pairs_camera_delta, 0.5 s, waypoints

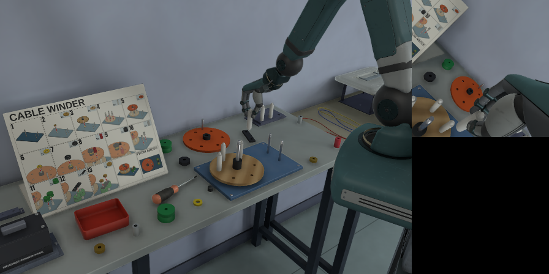R 147 -78 1299, -5 86 51, -62 -43 66, 7, tips 16 34 124, 24 57 125, 6 55 125. Base. Camera 787, 3 -87 -49

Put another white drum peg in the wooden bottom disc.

position x=-45 y=+89 z=-54 rotation rx=+0.0 ry=-10.6 rz=-5.7 grip=-7 thumb thumb_x=+1 thumb_y=+18 thumb_z=-6 index index_x=-2 index_y=-10 index_z=-3 middle middle_x=+0 middle_y=-9 middle_z=-4
